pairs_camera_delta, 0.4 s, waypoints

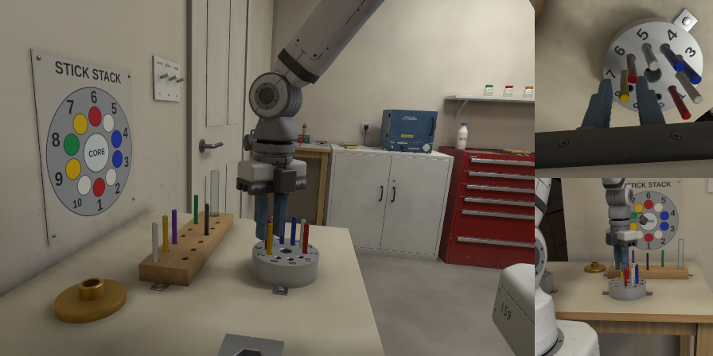R 4 90 561, -5 98 19, 83 -7 56, 24. Camera 283, 5 -98 -20

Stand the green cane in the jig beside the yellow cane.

position x=-1 y=-30 z=-3 rotation rx=+0.0 ry=-1.0 rz=-0.2
